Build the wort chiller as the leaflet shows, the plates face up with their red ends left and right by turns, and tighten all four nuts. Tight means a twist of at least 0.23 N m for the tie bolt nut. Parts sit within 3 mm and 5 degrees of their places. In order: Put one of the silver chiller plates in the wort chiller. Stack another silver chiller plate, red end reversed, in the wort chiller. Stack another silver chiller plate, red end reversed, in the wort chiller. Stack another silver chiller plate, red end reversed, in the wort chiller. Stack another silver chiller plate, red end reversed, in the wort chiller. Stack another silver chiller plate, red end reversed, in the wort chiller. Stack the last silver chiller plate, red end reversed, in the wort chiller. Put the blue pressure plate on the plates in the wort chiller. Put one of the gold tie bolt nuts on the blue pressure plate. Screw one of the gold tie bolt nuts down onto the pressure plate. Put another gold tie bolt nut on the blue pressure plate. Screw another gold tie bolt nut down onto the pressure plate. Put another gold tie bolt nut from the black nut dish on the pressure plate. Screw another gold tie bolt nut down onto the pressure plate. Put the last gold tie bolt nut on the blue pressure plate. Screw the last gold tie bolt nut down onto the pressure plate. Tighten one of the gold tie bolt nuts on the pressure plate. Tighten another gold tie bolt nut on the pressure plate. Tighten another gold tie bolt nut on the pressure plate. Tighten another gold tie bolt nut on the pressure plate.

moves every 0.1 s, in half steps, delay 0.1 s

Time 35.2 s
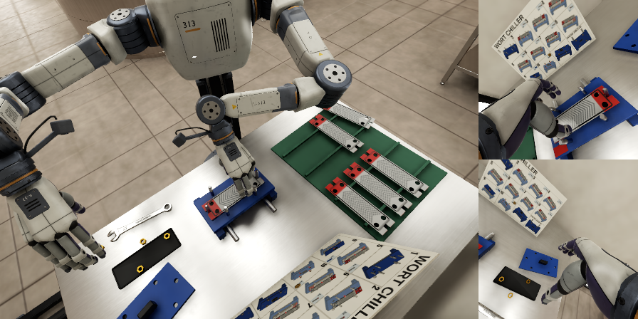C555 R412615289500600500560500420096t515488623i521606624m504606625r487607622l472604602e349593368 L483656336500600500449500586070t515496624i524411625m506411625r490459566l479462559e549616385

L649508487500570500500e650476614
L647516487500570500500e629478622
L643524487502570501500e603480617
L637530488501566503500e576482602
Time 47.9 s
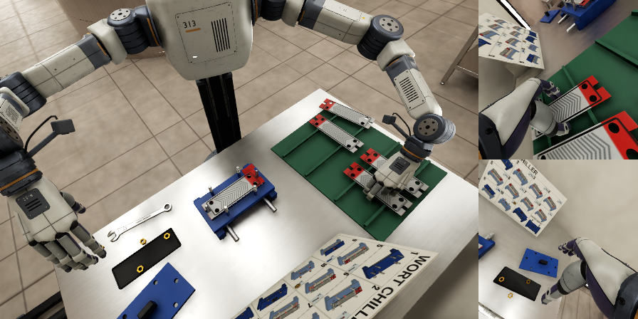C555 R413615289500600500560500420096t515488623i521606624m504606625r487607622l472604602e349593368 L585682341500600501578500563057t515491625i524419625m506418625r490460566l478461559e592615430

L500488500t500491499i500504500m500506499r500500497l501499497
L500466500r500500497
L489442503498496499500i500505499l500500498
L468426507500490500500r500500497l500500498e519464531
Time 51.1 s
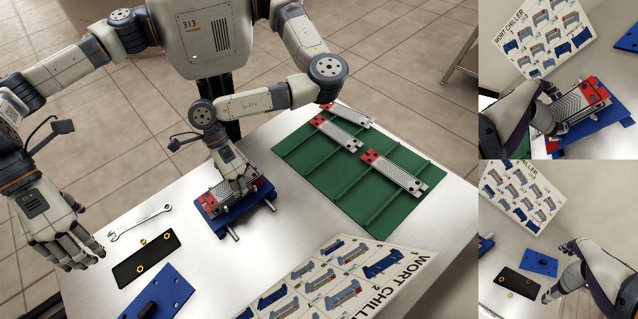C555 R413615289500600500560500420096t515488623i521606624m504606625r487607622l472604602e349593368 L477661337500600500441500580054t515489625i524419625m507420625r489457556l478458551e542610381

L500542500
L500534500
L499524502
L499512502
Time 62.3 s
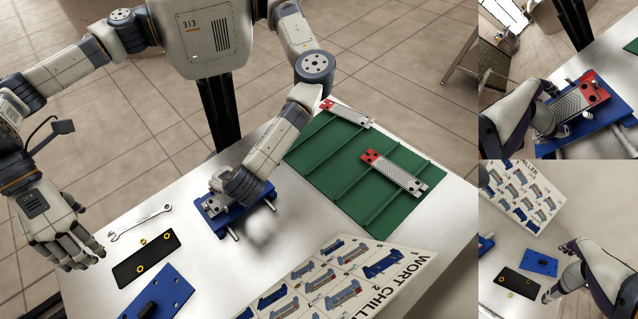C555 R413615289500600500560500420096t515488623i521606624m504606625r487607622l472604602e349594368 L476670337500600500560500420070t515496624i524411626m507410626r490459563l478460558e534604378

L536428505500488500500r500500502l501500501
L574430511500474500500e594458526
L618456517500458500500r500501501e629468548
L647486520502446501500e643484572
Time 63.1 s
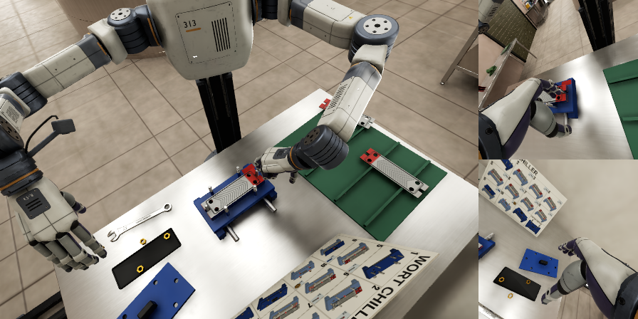C555 R413615289500600500560500420096t515488623i521606624m504606625r487607622l472604602e349594368 L514657342500600499590500456070t515496624i524411626m507410626r490460566l479461560e573596397

L656524523500442500500e576506602
L658526524500442500500e564506601
L656524523500444500500e550504592
L656524523501444498500e539504582
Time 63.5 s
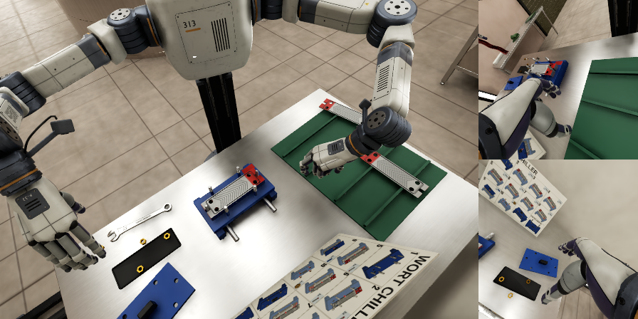C555 R413615289500600500560500420096t515488623i521606624m504606625r487607622l472604602e349593368 L546661347500600500600500497070t515496624i524411626m507410626r490460566l479461560e590597418

L655524521501444498500e529504573
L657524522500442500500e522506568
L651524522500444500500e516510554
L638522522501450498500e510506539
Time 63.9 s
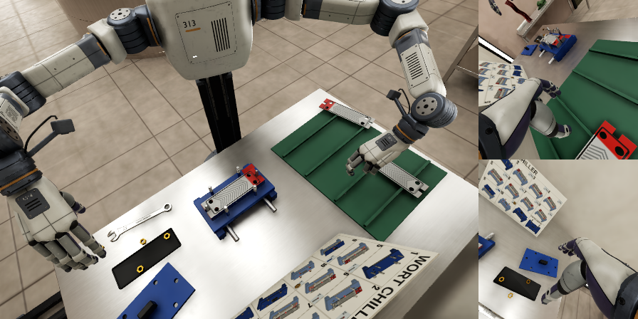C555 R413615289500600500560500420096t515488623i521606624m504606625r487607622l472604602e349593368 L578666351500600500593500536070t515496624i524411626m507410626r490460566l479461560e596598434

L604516515501462498500e506504521
L572510511499474497500
L534506505498486499500
L512502502
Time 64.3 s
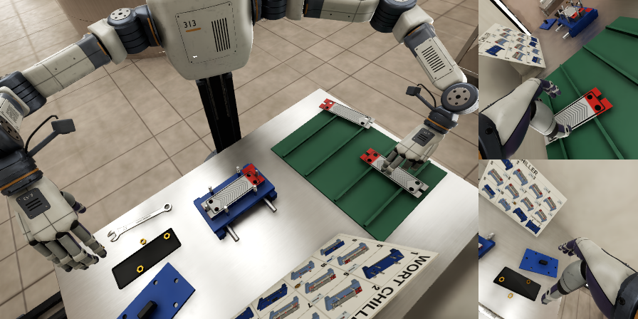C555 R413615289500600500560500420096t515488623i521606624m504606625r487607622l472604602e349593368 L601670354500600500579500561070t515496624i524411626m507410626r490460566l479461560e598599440

hold
hold
L498516499
L498532499
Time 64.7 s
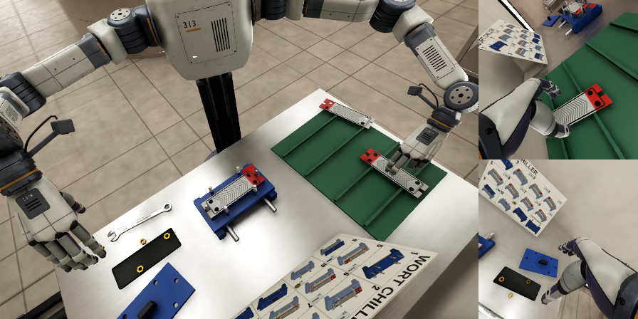C555 R413615289500600500560500420096t515488623i521606624m504606625r487607622l472604602e349593368 L602670354500600500578500563070t515496624i524411626m507410626r490460566l479461560e598599440

L498546499
L501546498
L500540500
L500530500
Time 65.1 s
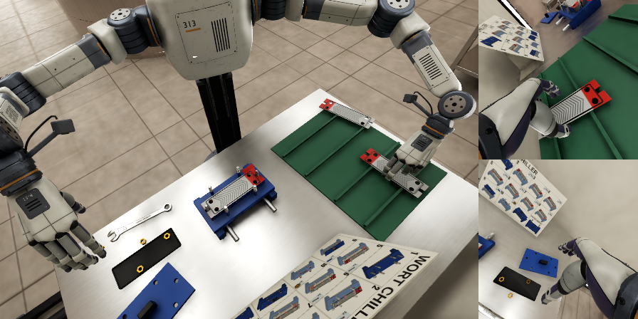C555 R413615289500600500560500420096t515488623i521606624m504606625r487607622l472604602e349593368 L602678354500600500578500563070t515496624i524411626m507410626r490460566l479461560e597603438

L500518500
hold
hold
hold
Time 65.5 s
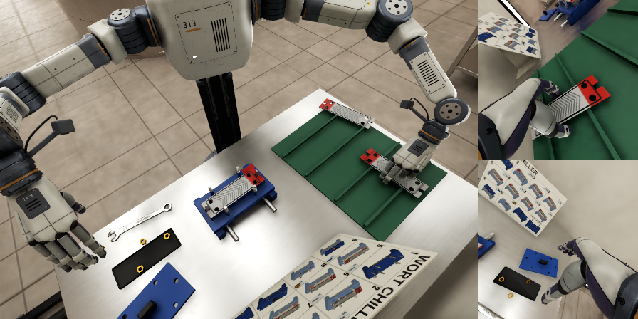C555 R413615289500600500560500420096t515488623i521606624m504606625r487607622l472604602e349593368 L602682354500600500578500563070t515496624i524411626m507410626r490460566l479461560e597605437

Lt500490500i500510500m500510500
Lt501496500i499500500m500502500
Lt500497500i500501500m500503500
Lt500497500i500503500m500505500
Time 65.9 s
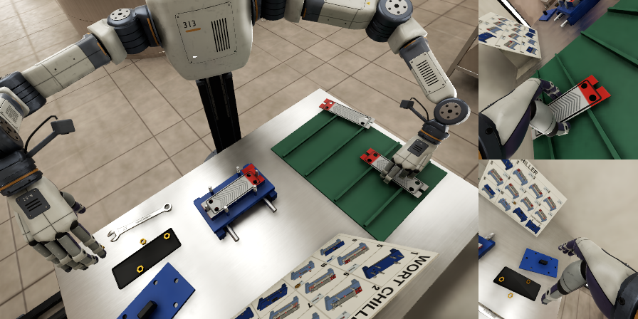C555 R413615289500600500560500420096t515488623i521606624m504606625r487607622l472604602e349593368 L602682354500600500578500563061t515490625i523414626m507415626r490460566l479461560e597605437

Li500502500m500505500
Lt500496500i500503500m500504500
Lt500501500i500503500m500501500
hold
L500488500t500499500i500499499m500502499
L500464500t501493500i500500499m499503499r500500499l500500499
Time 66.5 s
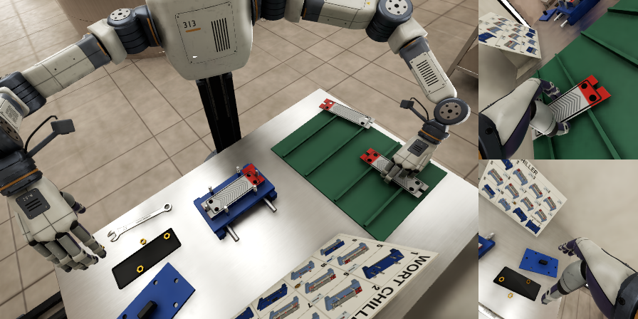C555 R413615289500600500560500420096t515488623i521606624m504606625r487607622l472604602e349593368 L602682354500600500578500563057t515490625i524419626m507418626r490460566l479461560e597605437

L487440500500496500500t501490500i500503500m499505499r500500497l500500497e510464520
L465424503500490500500t500491499i500504500m500505499
L437418505500482500500t499501500i500502500m500499500r500500501l500500501
L414420506500474500500l500500502
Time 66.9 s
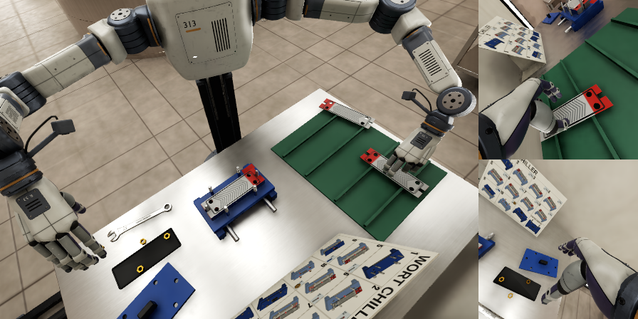C555 R413615289500600500560500420096t515488623i521606624m504606625r487607622l472604602e349593368 L599672354500600500576500565044t516482624i524421625m506423625r490460563l479461557e598599442

L396430502500468500500
L382446493500462500500t500502500r500500501l500500501
L378466488499458502500
Re501500498 L380486482501458503500e499482485
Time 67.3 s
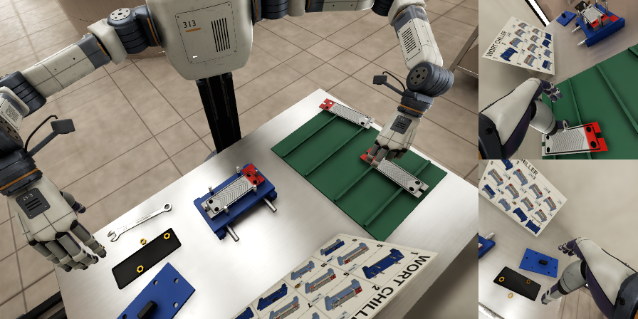C555 R413615289500600500560500420096t515488623i521606624m504606625r487607622l472604602e349593368 L579658355501600500560499580049t515485625i524421625m506421625r490460566l479461559e600593452

L385496479501458503500e495482463
L385500478499460502500e494494448
L385502478499458502500e489510436
L377502477499456502500
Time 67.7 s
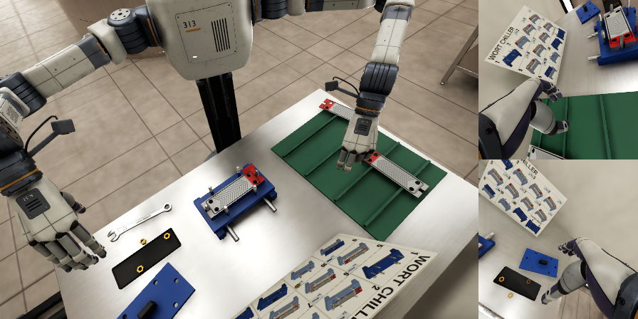C555 R413615289500600500560500420096t515488623i521606624m504606625r487607622l472604602e349593368 L556656351501600501535499594050t515486625i524421625m506421625r490460566l478461560e600590446

L374500474500452500500
L368500472498450499500
L368502474498450499500
L368502474499452502500e415512359
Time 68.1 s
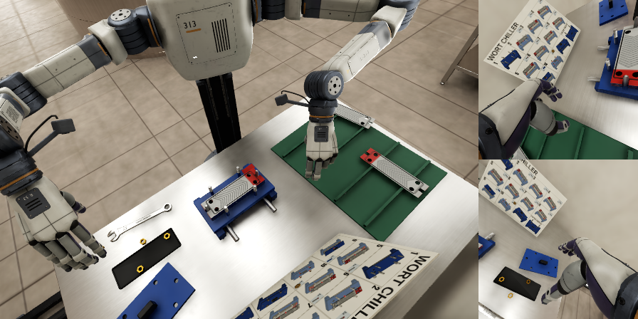C555 R413615289500600500560500420096t515488623i521606624m504606625r487607622l472604602e349593368 L530656346500600501504499600050t515486625i524421625m506421625r490460566l478461560e593593425

L368500474499452502500e393508358
L370500474500452500500
L369502476500452500500e366512383
L375500478500454500500e358504399
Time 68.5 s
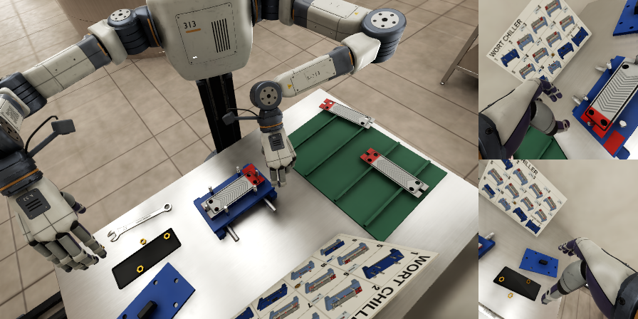C555 R413615289500600500560500420096t515488623i521606624m504606625r487607622l472604602e349594368 L503656341500600500470500595050t515486625i524421625m506421625r490460566l478461560e573596397

L387500480500460500500e367502423
L413502484500470500500
L439500488500478500500
L470502495500488500500
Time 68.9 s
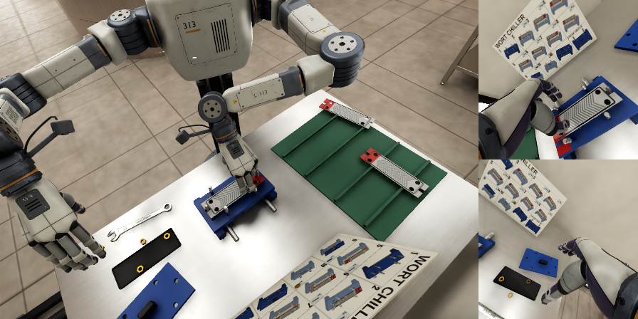C555 R413615289500600500560500420096t515488623i521606624m504606625r487607622l472604602e349594368 L480656337500600500445500583050t515486625i524421625m506421625r490460566l478461560e547597381

L490500499
hold
hold
hold
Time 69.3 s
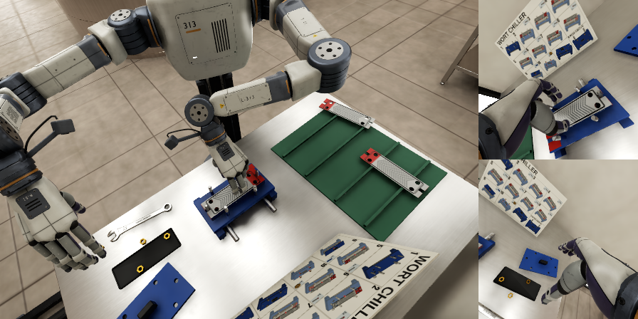C555 R413615289500600500560500420096t515488623i521606624m504606625r487607622l472604602e349594368 L477657337500600500440500580050t515486625i524421625m506421625r490460566l478461560e541599379

Lt500510500i500490500m500490500
hold
L501498498
hold
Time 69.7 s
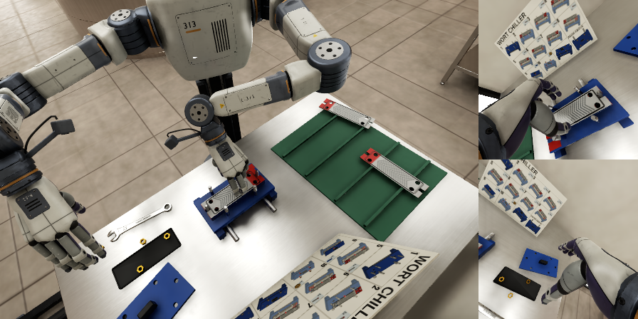C555 R413615289500600500560500420096t515488623i521606624m504606625r487607622l472604602e349594368 L476657337500600500440500580064t515493625i524413625m506413625r490460566l478461560e541599379

hold
hold
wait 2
L511500504500504500500
L538504506500512500500
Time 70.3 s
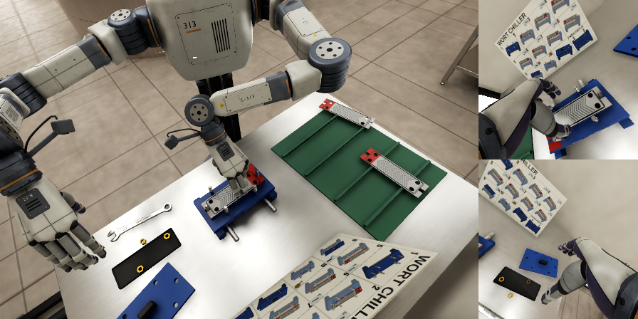C555 R413615289500600500560500420096t515488623i521606624m504606625r487607622l472604602e349594368 L477656336500600500441500580069t515496625i524411625m506411625r490460566l478461560e541598379

L565506508500522500500
L584510513500528500500e595486544
L592510515500532500500
L594510514500532500500
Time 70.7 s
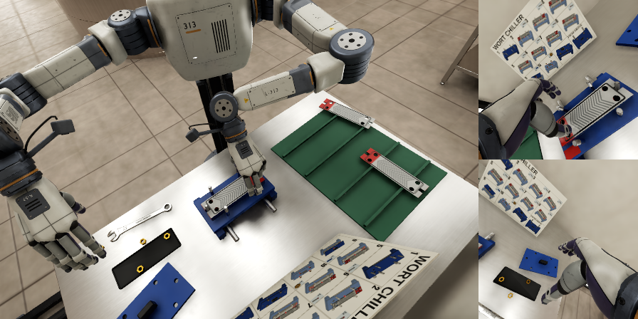C555 R413615289500600500560500420096t515488623i521606624m504606625r487607622l472604602e349594368 L490658338500600500454500589069t515496625i524411625m506411625r490460566l478461560e555597384

L592508513500532500500
L592510515500532500500e590490580
L592510515500532500500
L594510514500532500500
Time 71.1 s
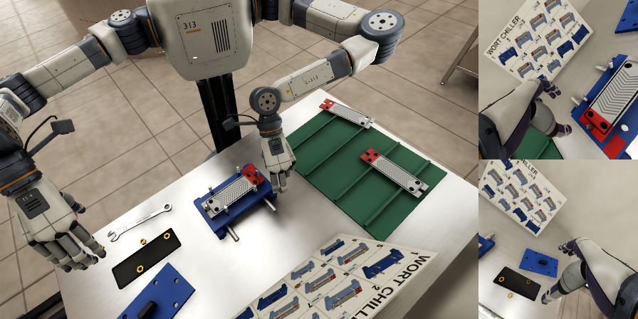C555 R413615289500600500560500420096t515488623i521606624m504606625r487607622l472604602e349594368 L509660341500600500475500597069t515496625i524411625m506411625r490460566l478461560e575596399

L594512514500534500500
L594510514500534500500
L594510514500532500500e551486590
L594510514500532500500
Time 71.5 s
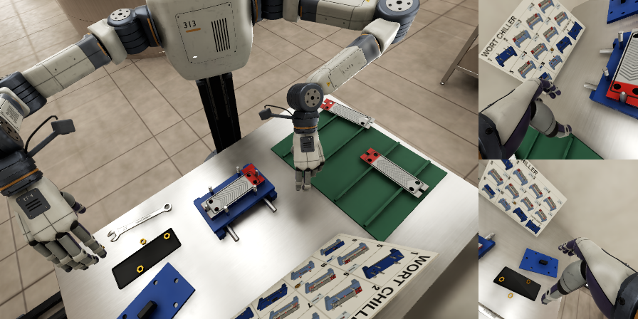C555 R413615289500600500560500420096t515488623i521606624m504606625r487607622l472604602e349593368 L528662344500600500499500600069t515496625i524411625m506411625r490460566l478461560e589594418

L592510513500532500500
L592508513500532500500
L592510513500532500500
L594510514500532500500
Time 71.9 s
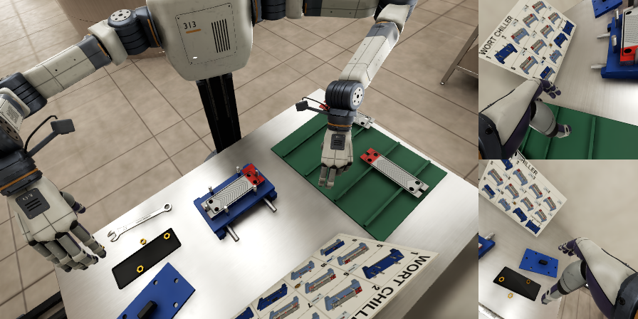C555 R413615289500600500560500420096t515488623i521606624m504606625r487607622l472604602e349594368 L547664346500600500521500598069t515496625i524411625m506411625r490460566l478461560e597592434

L594510514500532500500
L592510513500534500500e508502532
L592510513500534500500e505506525
L592510513500534500500e503510518
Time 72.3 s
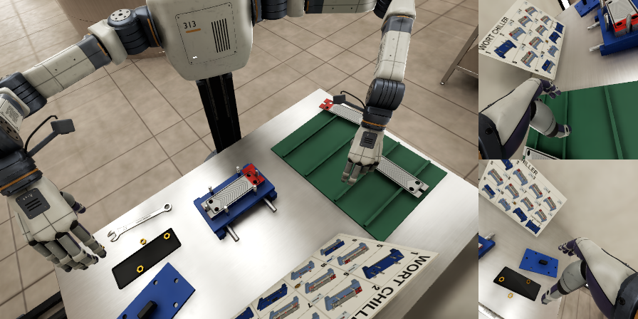C555 R413615289500600500560500420096t515488623i521606624m504606625r487607622l472604602e349593368 L566666349500600500543500590069t515496625i524411625m506411625r490460566l478461560e599592444

L592512513500534500500
L591510513500534500500
L591510513501532498500
L591510513501532498500
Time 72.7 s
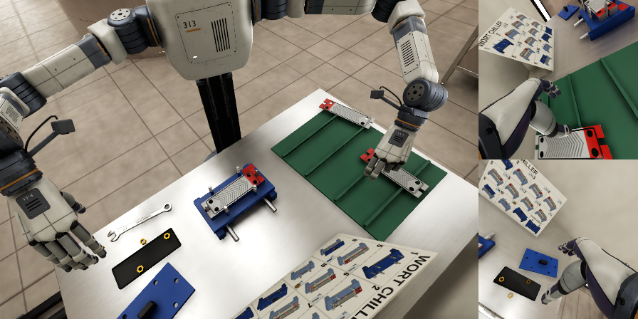C555 R413615289500600500560500420096t515488623i521606624m504606625r487607622l472604602e349593368 L585668352499600500563500578069t515496625i524411625m506411625r490460566l478461560e600595446

L586510513500532500500
L572510511500526500500
L550506508501518498500
L524502504
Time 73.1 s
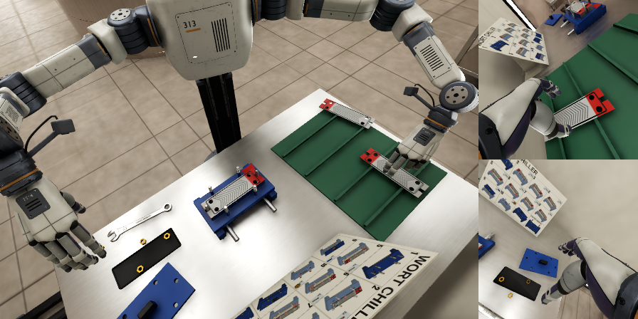C555 R413615289500600500560500420096t515488623i521606624m504606625r487607622l472604602e349593368 L601670354499600500577500564069t515496625i524411625m506411625r490460566l478461560e598599441

hold
L500500500500500500500
hold
hold
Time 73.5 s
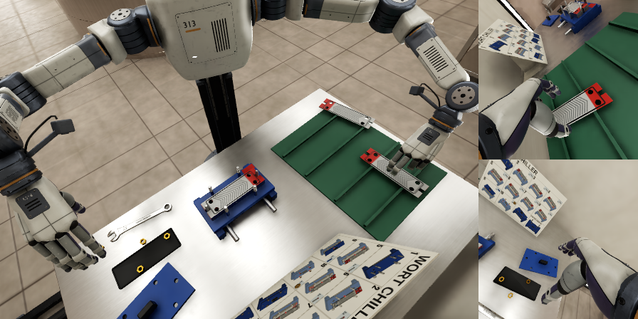C555 R413615289500600500560500420096t515488623i521606624m504606625r487607622l472604602e349593368 L603670354500600500578500562069t515496625i524411625m506411625r490460566l478461560e598600439

L496516499e499500497
L494532500e498504493
L496544501
L497546501
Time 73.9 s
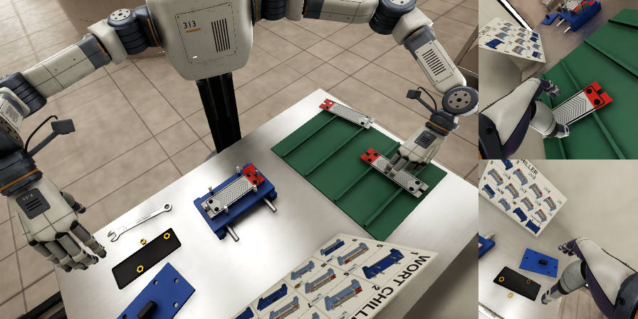C555 R413615289500600500560500420096t515488623i521606624m504606625r487607622l472604602e349593368 L602674354500600500578500562069t515496625i524411625m506411625r490460566l478461560e598600439

L497542501
L500532500
L500518500
hold
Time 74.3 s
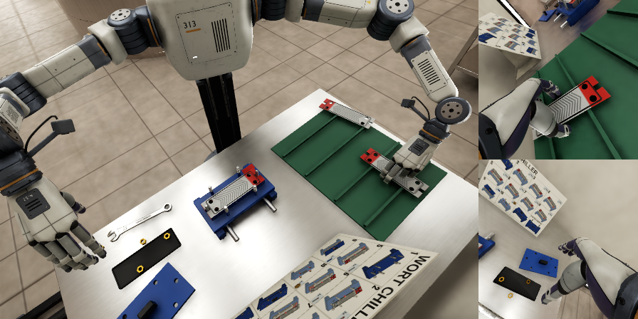C555 R413615289500600500560500420096t515488623i521606624m504606625r487607622l472604602e349593368 L602682354500600501578500563069t515496625i524411625m506411625r490460566l478461560e597604437

hold
hold
Lt500495500i500505500m500505500
Lt500490500
Lt500496500i500505500m500505500
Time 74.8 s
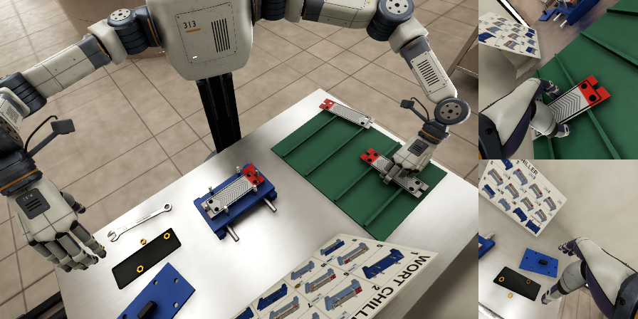C555 R413615289500600500560500420096t515488623i521606624m504606625r487607622l472604602e349593368 L602682354500600500578500563064t515493625i524414625m506413625r490460566l478461560e597604437

Lt500496500i500505500m500505500
Lt500497500i500505500m500505500
Li500501500m500501500
Lt501492500i500502500m500501500r500500498l501500498
Lt501492499m500502500r500500497
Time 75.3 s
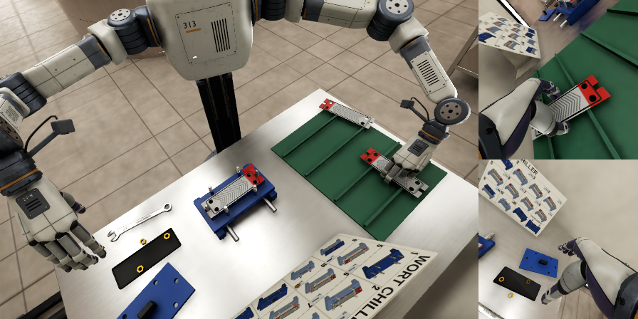C555 R413615289500600500560500420096t515488623i521606624m504606625r487607622l472604602e349593368 L602682354500600500578500562055t515489625i524418625m506418625r490460566l478461560e597604437

L500496500t501491499i500505500m500504499r500500497l501500497
L500478500t500492499m500505499r500500497
L496454499500498500500i499506499r500500497l501500497
L477430501500492500500r500500497
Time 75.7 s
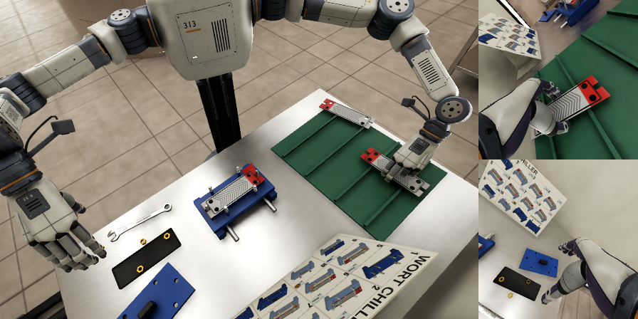C555 R413615289500600500560500420096t515488623i521606624m504606625r487607622l472604602e349593368 L602679354500600500578500563054t515487624i524418625m506418625r490460562l479461556e597603437

L453416504500486500500i499505500r500500497l500500498e515456551
L425416505500478500500t501491499r500499497l500500498e514452561
L406424505500472500500
L387438497500464500500r500499498l500499498
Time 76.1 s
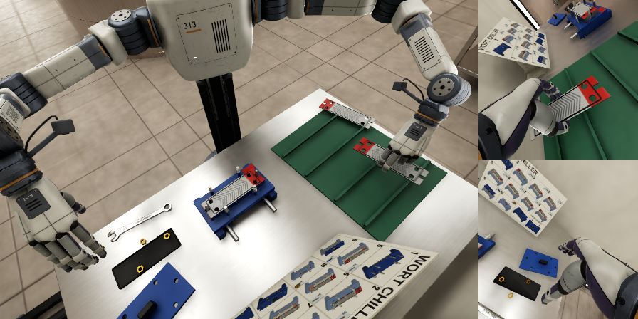C555 R413615289500600500560500420096t515488623i521606624m504606625r487607622l472604602e349594368 L591663355500600500570499571054t515488624i523419626m506419625r490460558l479461553e600596446

L379456490499460502500
L377476483499458502500
L382492481499458502500t500491500r499499499l500499499
L383498479499458502500
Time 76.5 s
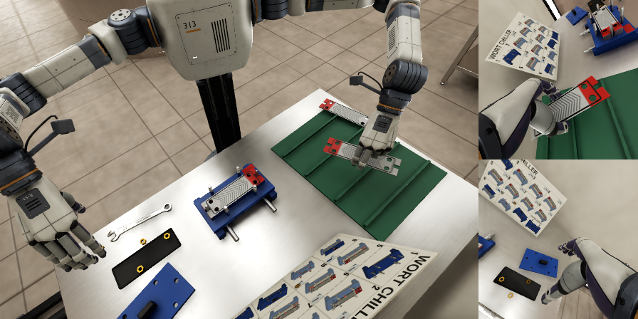C555 R413615289500600500560500420096t515488623i521606624m504606625r487607622l472604602e349594368 L567656353501600500548499588054t515488624i523419626m506419625r491459557l479460552e600591451

L385500479499458502500
L381500478499458502500t500491499r500498499l500499500
L375502476499454502500
L372500473500452500500
